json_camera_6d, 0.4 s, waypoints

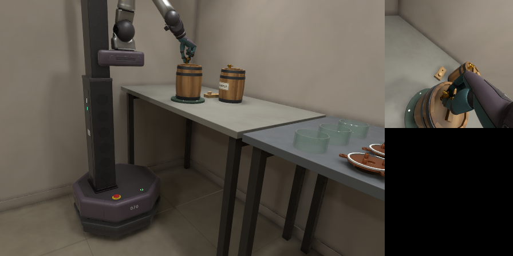R -32 -386 1411, -6 95 30, 82 -13 56, 1, tips 15 35 124, 16 57 126, 6 45 63, -11 43 56, -22 41 51. Base. Camera 1073, 6 -95 -29
{"arm": {"position": [-0.032, -0.386, 1.411], "rotation": [-0.575, -0.278, 0.769, 0.816, -0.127, 0.564], "gripper": 0.001, "thumb": [0.015, 0.035, 0.124], "index": [0.016, 0.057, 0.126], "middle": [0.006, 0.045, 0.063], "ring": [-0.011, 0.043, 0.056], "little": [-0.022, 0.041, 0.051]}, "base": [0.000, 0.000, 0.000]}

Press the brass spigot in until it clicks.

{"arm": {"position": [-0.031, -0.395, 1.407], "rotation": [-0.575, -0.278, 0.769, 0.816, -0.127, 0.564], "gripper": 0.000, "thumb": [0.017, 0.052, 0.118], "index": [0.019, 0.039, 0.119], "middle": [0.006, 0.045, 0.064], "ring": [-0.010, 0.043, 0.056], "little": [-0.021, 0.041, 0.052]}, "base": [0.000, 0.000, 0.000]}
